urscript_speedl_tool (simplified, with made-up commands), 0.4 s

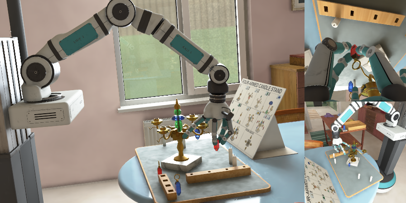R 205 406 1381, -8 99 6, -80 -10 60, 158, tips 0 -27 146, 13 -3 149, 69 95 129, -69 95 129, -13 -3 149. Base. Camera 543, -2 17 99, 100 9 0

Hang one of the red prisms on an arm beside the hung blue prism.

speedl(in_tool([0.000, 0.033, 0.020, 0.00, 0.00, 0.02]), a=5)
rq_move(0)
set_thumb([0.000, 0.000, 0.000])
set_index([0.000, 0.000, 0.000])
set_middle([0.000, 0.000, 0.000])
set_ring([0.000, 0.000, 0.000])
set_little([0.000, 0.000, 0.000])
set_base([0.000, 0.000, 0.000])
